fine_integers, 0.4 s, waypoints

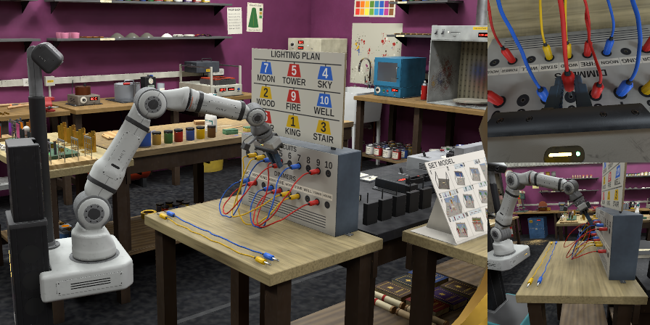R 737 -20 1083, 48 13 -87, -25 97 1, 16. Base. Camera -300 -2013 1587, 40 89 -22, 91 -41 0
73741,-1998,108297,-3298,26008,958,1635,0,0,0

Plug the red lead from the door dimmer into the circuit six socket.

76021,-1439,108123,-3379,26046,884,35,20,0,0
